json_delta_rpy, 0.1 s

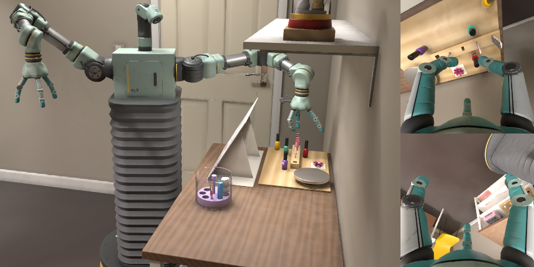R 354 -381 329, 0 0 -100, 0 100 0, 142, tips 0 -82 147, 71 41 147, -71 41 147. L 146 698 154, 0 -1 -100, -100 6 0, 93, tips 0 32 147, 24 -14 146, -89 -51 135. Base. Camera 1986 242 730, -95 1 -31, 0 100 1

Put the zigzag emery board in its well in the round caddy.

{"left": {"position": {"x": -17.2, "y": 4.5, "z": -2.5}, "rotation": {"roll": 0.0, "pitch": 0.0, "yaw": 4.1}}}
